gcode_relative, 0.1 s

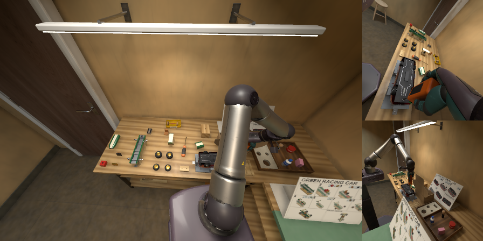R 342 -288 268, -2 -2 -100, 55 84 -2, 36, tips 16 20 124, 20 71 125, 4 71 125, -12 68 122, -28 103 103. Base. Camera 21 140 926, 67 -10 -73, -15 -99 0

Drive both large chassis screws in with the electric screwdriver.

G91 G1 X0.0 Y0.0 Z0.0 A0.0 B0.0 C0.0 S21.4
